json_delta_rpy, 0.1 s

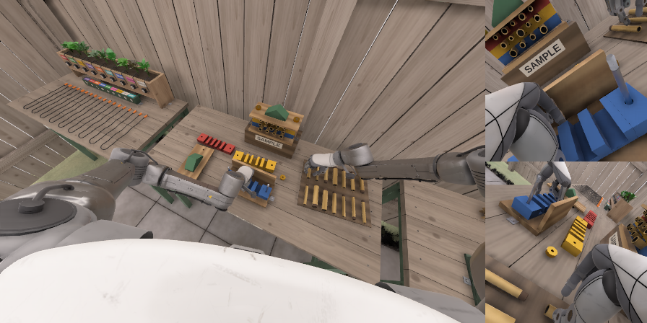R 592 -248 55, 1 4 -100, 19 98 4, 10, tips 15 32 134, 16 69 136, 7 47 80, -11 43 72. L 481 56 45, 4 -2 -100, -97 23 -4, 36, tips 12 -12 134, 16 -80 135, 7 -48 68, -11 -47 60. Base. Camera 126 12 771, 54 11 -83, 19 -98 0

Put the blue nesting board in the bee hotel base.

{"left": {"position": {"x": -0.2, "y": 0.0, "z": -1.0}, "grip": 0.20}}
